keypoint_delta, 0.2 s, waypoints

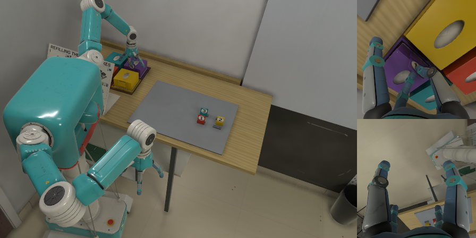R -51 886 606, 0 100 0, 0 0 100, 126, tips 0 -73 124, 73 0 123, 0 73 123, -72 0 123. L -197 1098 1587, 0 100 2, -32 2 -95, 0, tips 0 6 124, 84 0 118, 0 -6 124, -83 0 118. Base. Camera 2023, 7 70 71, 100 -9 0

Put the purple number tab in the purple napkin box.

R500500500500500505500500496t500500500i500500500m500499500r500500500 L500501500t500499499i500500500m500502499r500500500 B500500500
